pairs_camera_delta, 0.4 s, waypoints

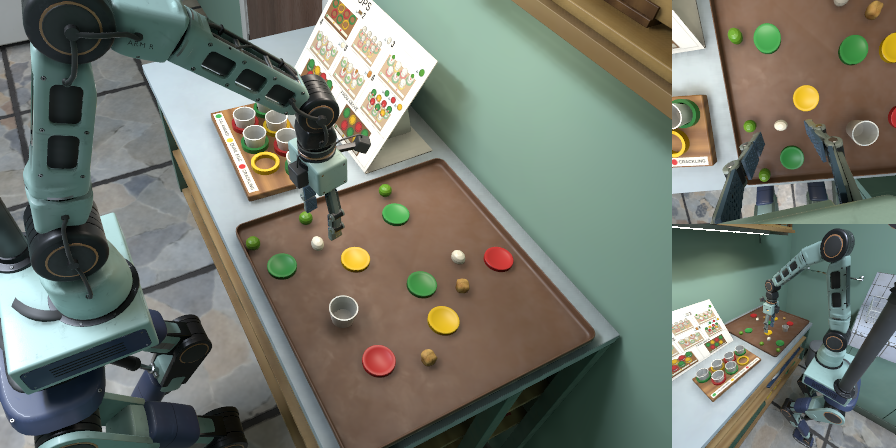R -26 -15 1071, 3 60 80, 57 64 -51, 71. Base. Camera 918, 4 -65 -76

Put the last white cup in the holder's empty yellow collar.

position x=+42 y=+130 z=-92 rotation rx=-3.6 ry=+0.1 rz=+5.5 grip=+1
